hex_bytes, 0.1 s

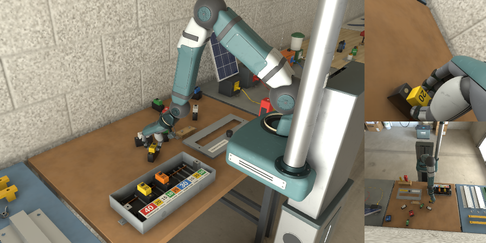R -103 737 1057, 4 99 14, -96 0 27, 20, tips 15 29 124, 20 64 125, 4 64 125. Base. Camera 1588, 1 50 86, 100 -2 0

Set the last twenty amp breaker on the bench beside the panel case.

800800800800800800BAD7FF7E380180181F8017FF81E802800800800
